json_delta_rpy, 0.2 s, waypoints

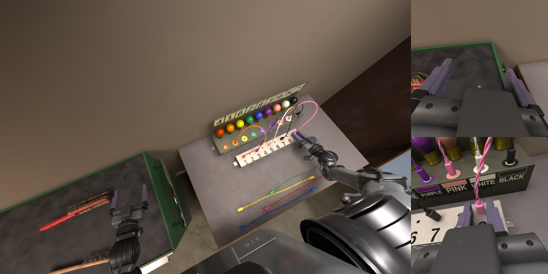R 293 -673 61, 93 0 -37, 0 -100 -1, 26. L 351 246 250, 91 -12 -40, -21 -96 -18, 94. Base. Head -25 68. Camera 211 -24 888, 33 -15 -93, -42 -91 0

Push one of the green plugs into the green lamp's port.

{"right": {"position": {"x": -8.4, "y": -1.3, "z": 4.5}, "rotation": {"roll": -0.5, "pitch": 2.5, "yaw": 2.2}}, "left": {"position": {"x": 0.1, "y": 0.0, "z": -0.1}}, "base": {"forward": 0.0, "left": 0.1, "turn_left": 0.0}, "head": {"pan": 0.1, "tilt": 0.0}}
